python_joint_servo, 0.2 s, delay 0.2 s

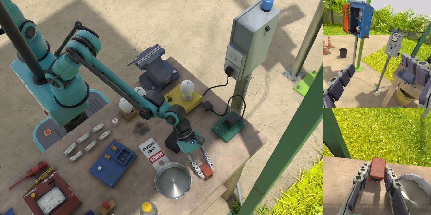R joints 70 36 129 -28 47 -142, 203 -903 73, -9 -75 -65, -99 11 0, 33. L joints 22 -4 114 83 79 117, 517 104 350, 55 -83 -12, -72 -54 43, 116. Torso joints 94. Camera -165 -1183 1389, 28 40 -87, 75 -66 -6
right.servo_j([1.221, 0.633, 2.244, -0.482, 0.822, -2.483])
right.gripper.move(0.033)
left.servo_j([0.384, -0.075, 1.986, 1.450, 1.372, 2.044])
left.gripper.move(0.116)
torso.move(0.094)

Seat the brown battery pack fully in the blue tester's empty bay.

right.servo_j([1.180, 0.451, 2.058, -0.637, 1.157, -2.079])
right.gripper.move(0.018)
